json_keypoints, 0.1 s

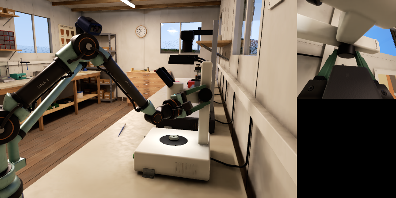R 457 500 299, 66 72 21, -30 0 95, 51. Camera 466 -349 451, -25 95 -20, 97 25 0
{"arm": {"points": [378.1, 413.6, 274.1, 468.1, 500.2, 265.4, 446.6, 500.3, 333.0]}}

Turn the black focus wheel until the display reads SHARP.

{"arm": {"points": [382.9, 418.5, 260.9, 473.6, 501.9, 273.5, 444.9, 502.2, 327.9]}}
